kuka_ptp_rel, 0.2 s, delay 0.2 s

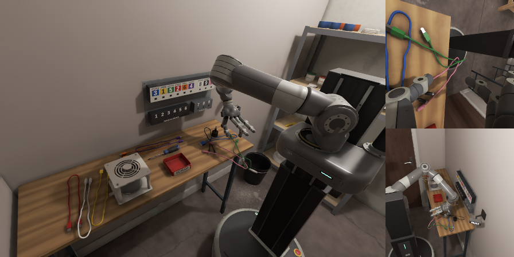R joints 53 75 -62 100 26 94 103, -4 -412 939, 0 49 -87, -2 87 49, 75, tips 0 -51 176, 30 124 157, 0 47 176, -30 124 157. Torso joints 902. Base. Camera 784 146 1562, -53 -64 -55, -80 60 7

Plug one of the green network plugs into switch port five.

PTP_REL {A1 -3.30, A2 -2.15, A3 -0.59, A4 6.74, A5 11.34, A6 -13.57, A7 -9.18}
GRIP(40.3)
SET_thumb({thumb_x 0.0, thumb_y 6.8, thumb_z -6.4})
SET_middle({middle_x 0.0, middle_y -7.0, middle_z 0.0})
